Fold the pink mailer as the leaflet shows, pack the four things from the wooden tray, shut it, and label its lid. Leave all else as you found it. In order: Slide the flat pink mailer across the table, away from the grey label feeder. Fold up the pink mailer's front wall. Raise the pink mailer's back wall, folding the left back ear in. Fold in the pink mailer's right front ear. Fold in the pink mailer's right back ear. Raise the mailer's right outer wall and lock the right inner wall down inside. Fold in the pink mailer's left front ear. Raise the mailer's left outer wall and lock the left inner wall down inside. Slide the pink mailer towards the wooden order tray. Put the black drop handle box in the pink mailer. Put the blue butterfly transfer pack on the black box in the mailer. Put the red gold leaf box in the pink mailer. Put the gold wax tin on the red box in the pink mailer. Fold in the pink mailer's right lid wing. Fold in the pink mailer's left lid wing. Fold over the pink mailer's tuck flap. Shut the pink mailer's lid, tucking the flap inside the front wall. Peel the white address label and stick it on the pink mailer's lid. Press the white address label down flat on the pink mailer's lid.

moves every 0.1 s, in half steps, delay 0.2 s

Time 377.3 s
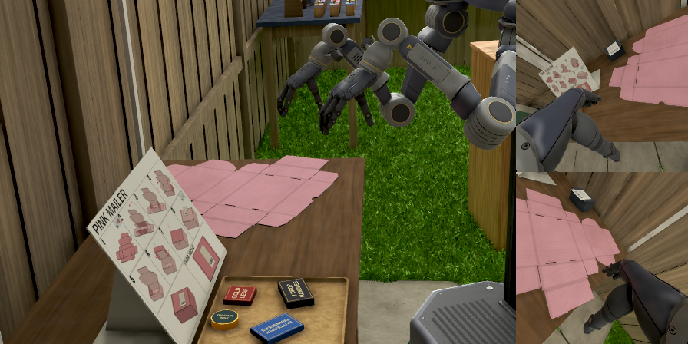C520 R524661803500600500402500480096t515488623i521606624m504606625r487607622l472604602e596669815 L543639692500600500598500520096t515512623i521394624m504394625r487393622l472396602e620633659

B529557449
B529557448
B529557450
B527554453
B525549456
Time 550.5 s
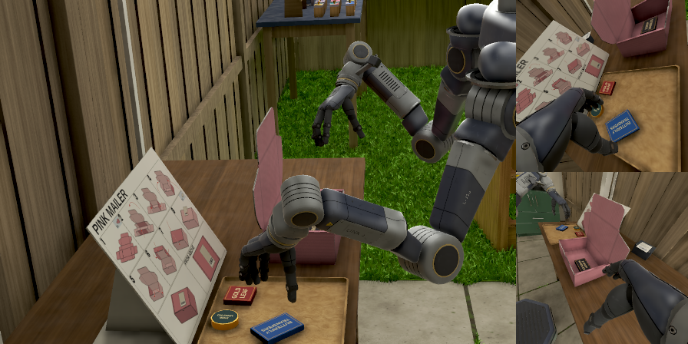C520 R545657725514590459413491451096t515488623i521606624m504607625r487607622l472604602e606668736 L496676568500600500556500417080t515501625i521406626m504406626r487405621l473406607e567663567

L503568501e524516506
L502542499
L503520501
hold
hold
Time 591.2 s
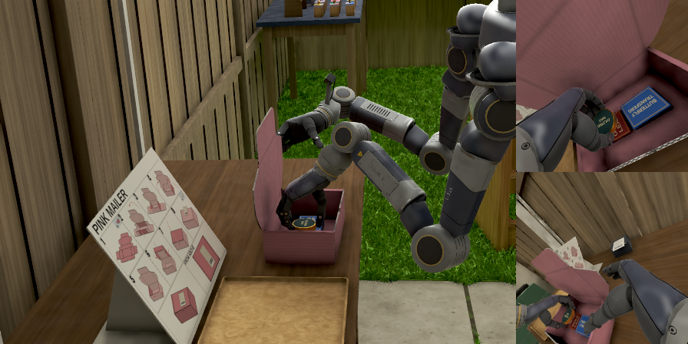C520 R515657716489531406401500512096t515488623i521606624m504607625r487607622l472604602e609673727 L514685655500600499598499479047t515484624i521422625m504422625r488428622l473426609e580675597

L501520497501500502500
hold
L502502499
hold
Lt501488498
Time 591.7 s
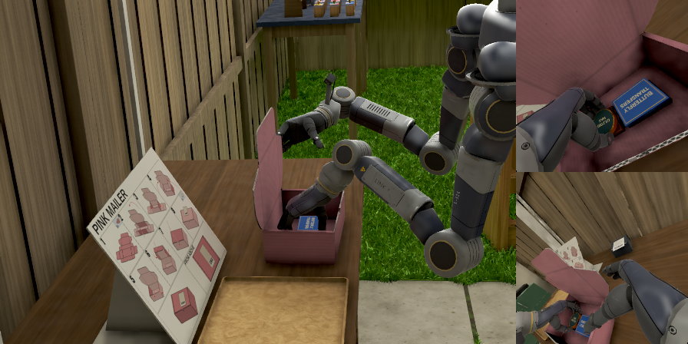C520 R515657716489531405401500512096t515488623i521606624m504607625r487607622l472604602e609673727 L514692655500600500598500479047t514484625i521422626m504422625r488428622l473426609e585677596

hold
hold
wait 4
Lt502488498
hold
hold
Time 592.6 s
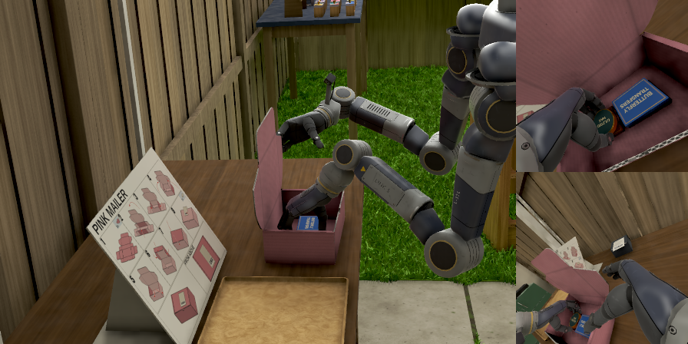C520 R515657716489531405401500512096t515488623i521606624m504607625r487607622l472604602e609673727 L514692655500600500598500479047t514484624i521422626m504422625r488428622l473426609e585677596

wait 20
Lt500491499i500505499m500504499
Lt500497500i500502500m500502500
Lt500501500i500499500m500499500r500499500l500499500
Lt500502500i500498500m500498500r500498500l500498500
Lt500503500i500497500m500497500r500496500l500496500
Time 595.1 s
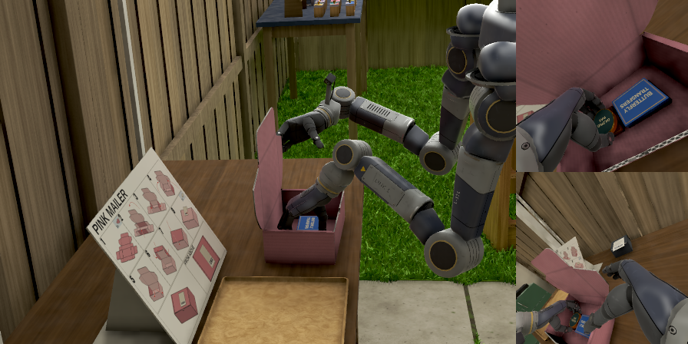C520 R515657716489531405401500512096t515488623i521606624m504607625r487607622l472604602e609673727 L514692655500600500598500479048t515484624i521422625m504422625r488428622l473426609e585677596

L501500497t500504500i500496500m500496500r500495500l500495500
Lt500508500i500492500m500492500r500486500l500488500
Lm500494500l500490500
Li500496500
hold
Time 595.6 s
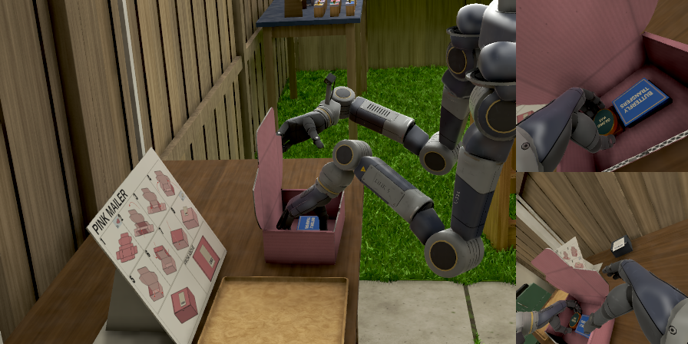C520 R515657716489531405401500512096t515488623i521606624m504607625r487607622l472604602e609673727 L514693655500600500598500479059t515490624i521416626m504416626r488420622l473418609e585677596

Ll500499500
hold
Lt500503500i500497500m500497500r500497500l500498499
Lt500507500i500493500m500492500r500492500l500493498
Ll500492497
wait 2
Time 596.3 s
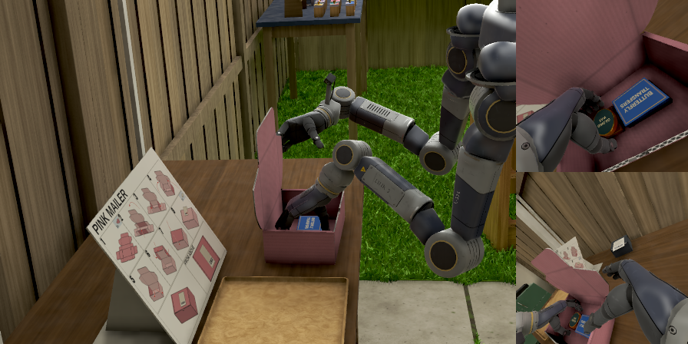C520 R515657716489531405401500512096t515488623i521606624m504607625r487607622l472604602e609673727 L514693655500600500598500479073t515497624i521409626m504409626r488409622l473409608e585677596

hold
hold
L502510499
R505498496 L502524499
R523498482 L503532497
R545498467 L503530497
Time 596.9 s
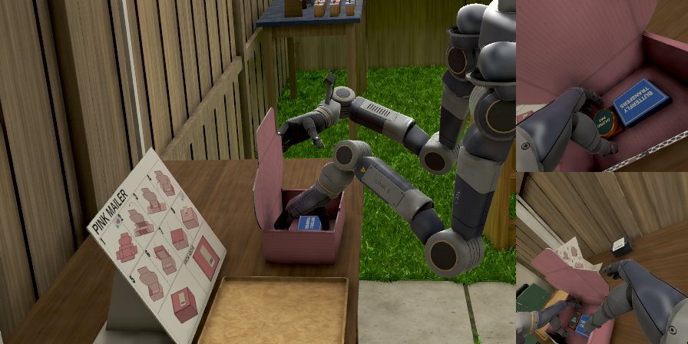C520 R515657716489531406401500512096t515488623i521606624m504607625r487607622l472604602e609673727 L514693655500600500598500479081t515501624i521405626m504405626r488404622l473403606e585677596

R557498460 L506526498
R555498459
R544498448
R532498440m501498500 Lm500498501
R518498431i501498501 L507526497m500497501
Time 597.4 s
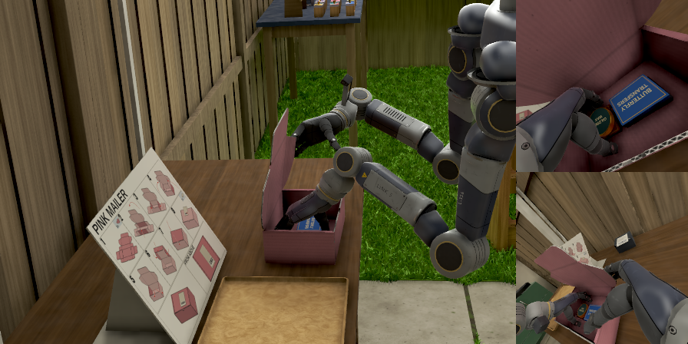C520 R526657708488531406401500513096t515488623i520607624m503608625r487607621l472604602e616677716 L514696655499600501598501480081t515502624i521405626m504406625r488404622l473403606e587677595

R500498425
R480500428i502496501 Lm500496502
R464500435i502495502
R449500447 Lt500498501m500495502
R440500463 Lm500495501
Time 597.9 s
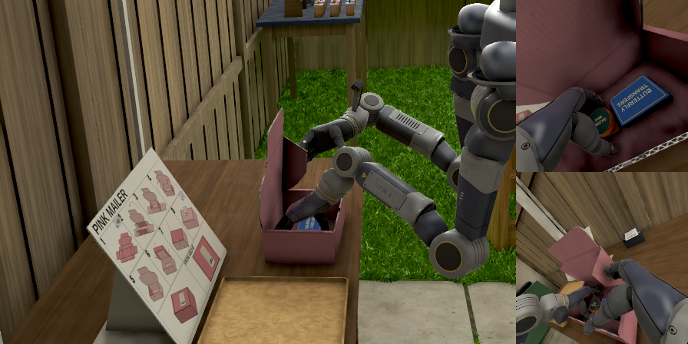C520 R529657692488531406401500513096t515488623i521607624m504606625r487607622l472604602e621679705 L514696655499600500598501480082t515502624i521405626m504406625r488404622l473403606e587677595

R443502481
R452502493i500501499m500501500
R471500498i499502499 Lm500495501
Rm500503500 Lm500494501
hold
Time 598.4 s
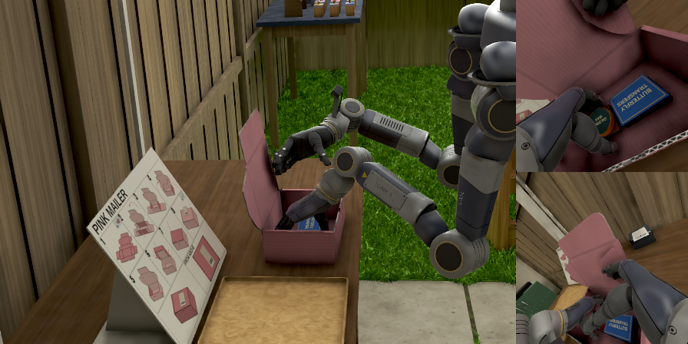C520 R515657684489531406401500512096t515488623i522604625m504604625r487607622l472604602e614678713 L514696655499600501598501480081t515502625i521405626m504406625r488404622l473403606e587677595

hold
R497500499m500503499 Lm500494501
Lm500493501
hold
hold
Rm500504499
Lt500500499
Lm500492500
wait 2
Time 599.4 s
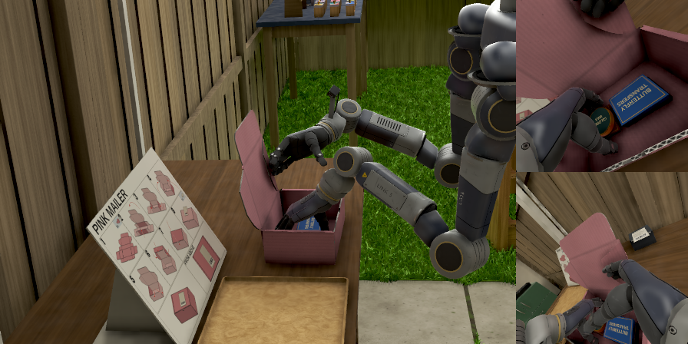C520 R514657683489531406401500512096t515488623i521606624m504606625r487607622l472604602e613678714 L514696655499600501598501480081t515501625i521405626m504406625r488404622l473403606e587677595

hold
Lt500500501
hold
Rm501504499 Lt500501501
Lm500494501
Lm500495501
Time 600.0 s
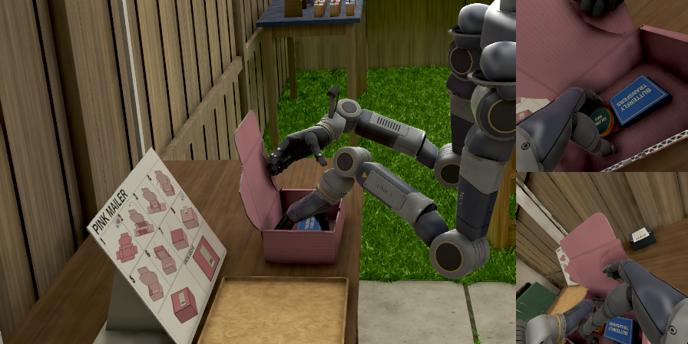C520 R514657684489531405401500512096t515488623i521606624m504606625r487607622l472604602e613677714 L514696655499600501598501480082t515502624i521405626m504403625r488404622l473403606e587677595

Li500499500m500496501l500499500
Lt500496500i500502500m500501500l499500500
Lt500491500i500504500m500503500
Lt500488501i500505500m500504500l500501500
Rm500503500 Lt500489501m500505501
Lt500492501i500502500
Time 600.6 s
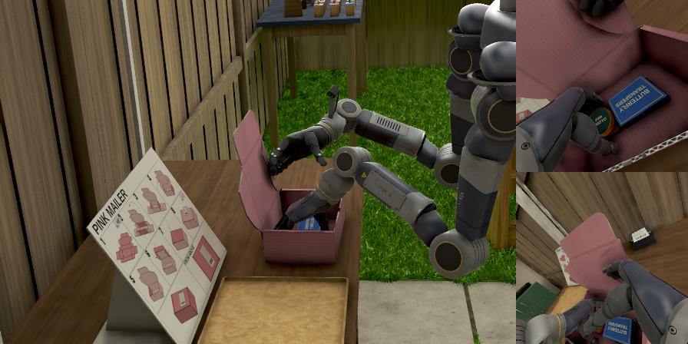C520 R514657684489531406401500512096t515488623i521606624m504607625r487607622l472604602e613677714 L514696655499600501598501480082t515502624i521407626m504402625r488404622l472405607e587677595

Rm499502500 Lt500494501i500500501m500504501
Lt500495501
Rm499501499 Lt500496501i500498500
hold
Lt500495500i500499499
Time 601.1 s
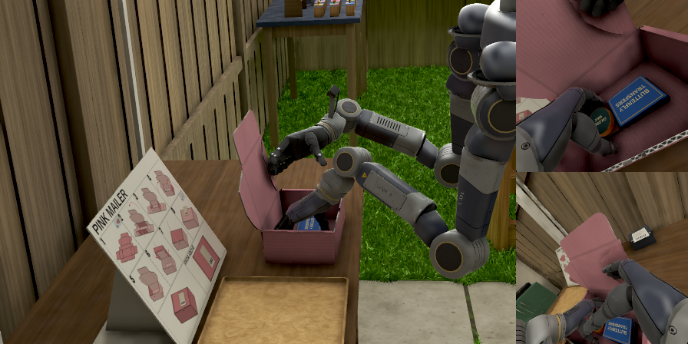C520 R514657684489531406401500512096t515488623i521606624m504608626r487607622l472604602e613677714 L514696655499600501598501479081t515502624i521408626m504403625r488404622l473407608e587677595

Lt500494501
Li500501500
Lt500495501
Lt500496500i500499500
Lt500497500m500502501
hold
Lt500497501i500499500
Rm500501500 Lt500498501i500499500
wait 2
Lt500496500
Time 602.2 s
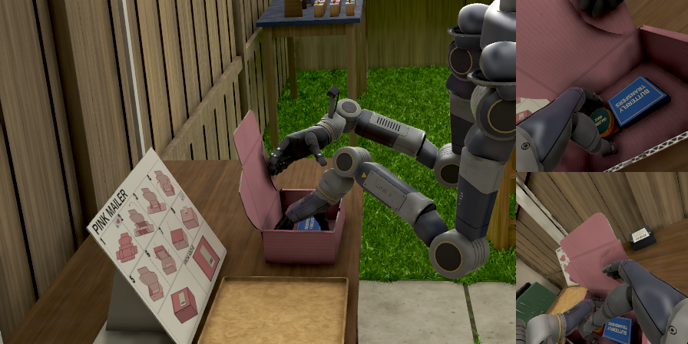C520 R514657684489531406401500512096t515488623i521606624m504606625r487607622l472604602e613677714 L514696656499600501598501479083t515502624i521406626m504403625r488404622l473407608e587677595

R502500499 Lt500494500i500501500m500503500
R524500501 Lm500503501
R552500506m499502499 Lt500495501
R565498513 Lt500496501m500502501
R567498517 L507524495
R563500525m500499500 L507496495505500496500t500497501i500499500
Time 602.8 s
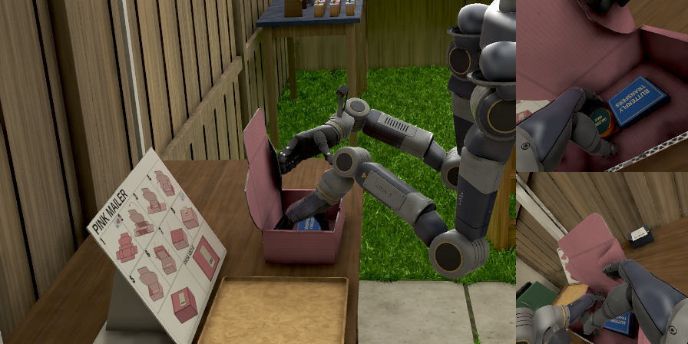C520 R521657685488531406401500512096t515488623i521606624m504607625r487607622l472604602e617679710 L514696656499600501598501479083t515502624i521407625m504403625r488404622l473407608e587677595

R559500530t500506502i500496502m500496501r500497500l500498501 L506460493513502495500
R544502526510498498500t500508502i500490502m500488501r500489500l500492504 L504424494520502496500t500502500i500498500m500502501
R529504512523496498500t500507501i500491501 L506410493520502496500
R517506504531496496500t500504500m500495500r500495500 L507416484520502496500
R513508501532496498500i500500499r500498500l501500500 L506424476520504496500e477492490
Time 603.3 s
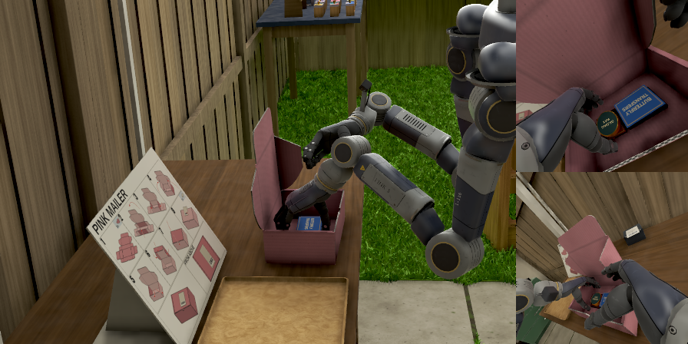C520 R535658691489536407401500512090t515495625i521598626m504600626r487600622l472599605e624679699 L515686655503599511598500478081t515500625i521405626m504405626r488404622l473407608e585677595

R512508497530496499500t500505501i500498501m500498500l501500500 L506442455520504496500
R512506491529498497500t500501500i500499500m500499500 L503458430519502495500
R514506486531498496500t500504501i500496501l500499501 L502468418521502494500
R513506484531498496500t500509501i500494500m500498500 L501472414519502495500
R511506485531496496500t501516501i500492501m500496500 L500478425516502496500
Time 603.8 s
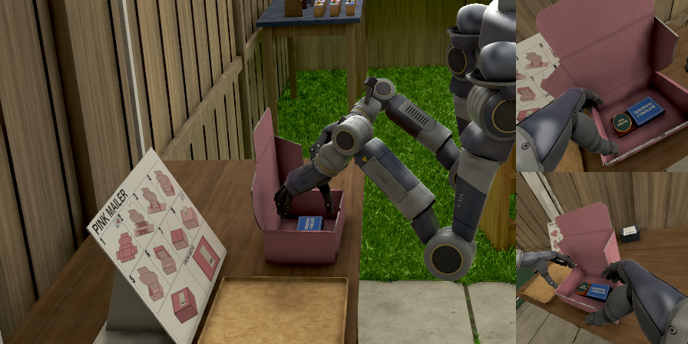C520 R538661691492561421400500509081t515499625i521595626m504596625r487596622l473597606e622679703 L516669643507595529597500476082t515502625i521405626m504405626r488404622l473407608e582676593

R511506485530496499500t501513500 L501482442514502497500
R509506486525498499500t500491498i500506499m500501500 L500490468508502499500
R510504487521498498500 L502496488
R506502493513498499500
R504500499
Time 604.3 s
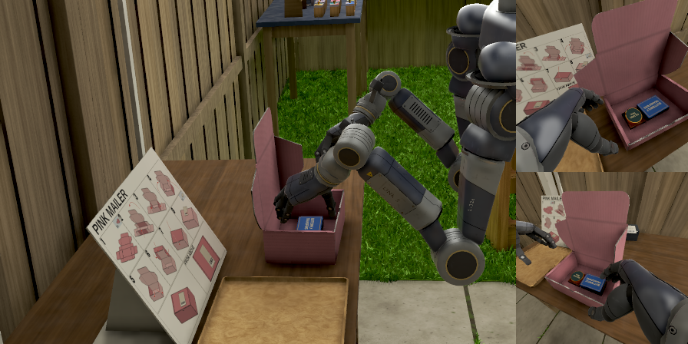C520 R541663688496580440400500507070t515507625i521591626m504594625r487596622l473595607e621679704 L516664629510591541597501474082t515502625i521405626m504405626r488404622l473407608e585676589

L500500500
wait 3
L503500501
hold
L503500501
hold
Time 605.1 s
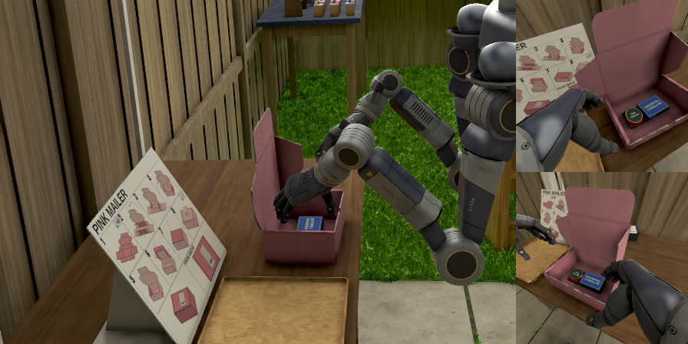C520 R542663688496582443400500506082t515499624i521595625m504595625r487596622l473595607e621679705 L515664629511591541597500474082t515502625i521405626m504405626r488404622l473407608e585676589

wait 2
Lt500502500i500497500m500498500r500504500
Lt500505500i501497501m501495500r500523494l500511503
Lt500508499i502492500m502492500r501551472l504539496
Lt500508498i502496499m502491499r502548454l507554471
Li502495498r501528453l504539450
Li501496499l501514460
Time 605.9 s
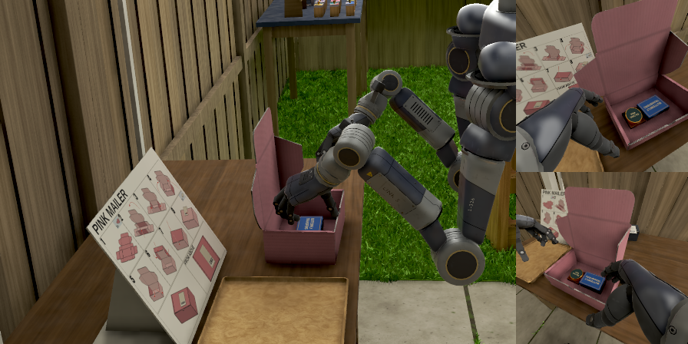C520 R542663688496582443400500506082t515499624i521595625m504595625r487596622l473595607e621679705 L516664629510591541597500474095t515508624i523398625m505399626r489444606l476435610e585676589

Ll499498482
Ll501499496
Lr500500498l501500498
Ll501500498
Ll500500498
hold
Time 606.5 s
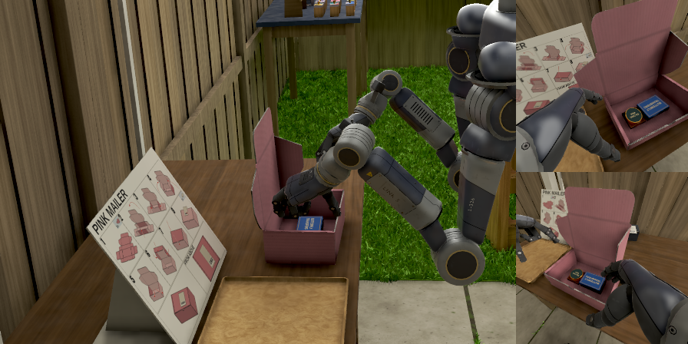C520 R542663688496582443400500506082t515499624i521595625m504595625r487596622l473595607e621679705 L516664629510591541597500474096t515512623i524394624m506394625r490460567l479462562e585676589

Ll500500499
Ll500499499
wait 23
R495502487514502499500 L490496487513500495500
R490504474527502498500e476496537 L480490471527500492500
R487504466532502498500e466492545 L475488465531502492500
R488504468532502498500e457488543 L475488465531502492500
R488504468532502498500e444486539 L478488466531500492500
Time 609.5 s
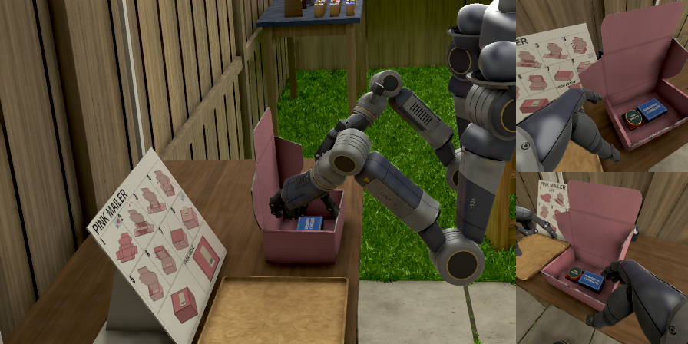C520 R540664685497587451400500507082t515499624i521595625m504595625r487596622l473595607e618679709 L513663626514586549597500474096t515512623i524394624m506394625r490460566l478461560e584676589

R488504468532502498500e436482534 L479488468531500492500
R488504468532500498500 L477488468531502492500
R488506468531500496500 L477488468531502490500
R488506468531502496500 L476488466529500491500
R484508470530502499500 L479490468529500493500
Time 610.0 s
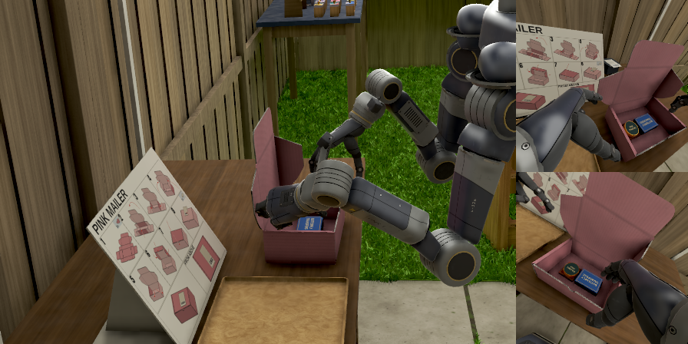C520 R536666678498598480400500509082t515499624i521595625m504595625r487596622l473595607e603674719 L507659618521566572596500472096t515512623i524394624m506394625r490460566l478461560e580674586

R464516486517502500500 L479490469531500492500
R447528502506500500500 L478490472529502493500
R443536509 L474494484526502494500
R451542511 L471500503521500494500
R467554509 L473506534513500495500
